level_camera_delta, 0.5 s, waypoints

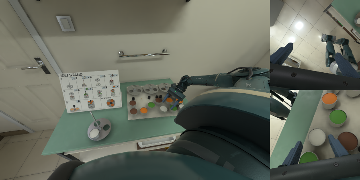R 240 518 429, -54 76 -36, -56 -1 83, 68. L -471 95 -106, 0 100 0, 83 0 56, 110. Base. Head -34 41. Camera 598, 0 66 75, 100 0 0

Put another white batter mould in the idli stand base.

R499500500500500500500 L498501500500500500500 B501502500 E501500
